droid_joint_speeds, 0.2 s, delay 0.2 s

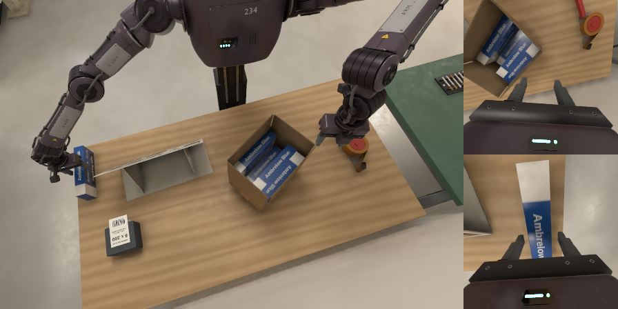R joints 44 62 -120 18 -25 48 -103, 271 -757 86, 0 0 -100, 13 -99 0, 70. L joints 130 43 -125 108 -76 25 -45, 470 219 429, 1 0 -100, 24 97 0, 56. Torso joints 919. Base. Camera 722 -107 1069, -38 4 -92, 16 99 -3

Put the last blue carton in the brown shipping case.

[-0.01, 0.00, 0.00, -0.01, 0.01, 0.01, 0.01, 0.73, 0.00, 0.00, 0.00, 0.00, 0.00, 0.00, 0.00, 0.49, 0.000, 0.000, 0.000, 0.00]
